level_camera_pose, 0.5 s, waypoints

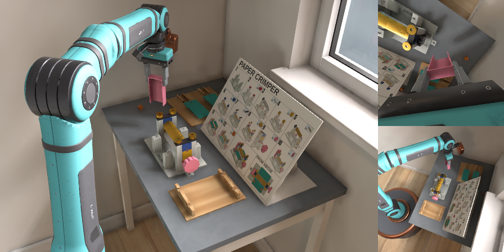R -114 704 1212, 0 100 0, -92 0 39, 53. Camera 903, 0 60 80, 100 0 0
R471676553500600500408500539053

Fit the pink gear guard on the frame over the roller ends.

R477670535500600500409500458043
